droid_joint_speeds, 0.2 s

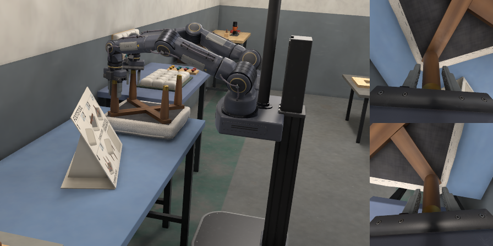R joints 5 69 34 43 -52 81 -84, 665 -153 185, 0 0 -100, 96 28 0, 45. L joints -6 71 17 38 -37 79 89, 665 95 182, 0 0 -100, -92 39 1, 45. Torso joints 579. Base. Camera -107 1960 734, 21 -92 -32, -97 -24 6

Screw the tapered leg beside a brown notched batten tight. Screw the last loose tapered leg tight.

[0.04, 0.04, 0.15, -0.03, -0.13, 0.05, -2.00, 0.59, -0.08, -0.05, -0.31, 0.05, 0.31, -0.11, 1.94, 0.59, 0.000, 0.000, 0.000, 0.00]
